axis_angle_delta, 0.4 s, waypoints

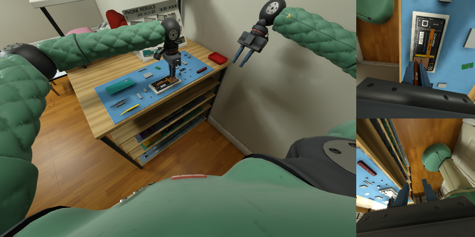R 614 -455 157, -20 46 -86, -91 -41 0, 34. L 703 -130 85, 0 -1 -100, 96 29 0, 12. Base. Camera 131 -23 506, 54 -13 -83, -24 -97 0

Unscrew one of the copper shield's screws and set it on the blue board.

right position: 0.0 0.0 0.0
left position: 0.0 0.0 -0.4; rotation: 0.01 0.01 1.00 35.7; gripper: 0.0
base: 0.0 0.1 0.0
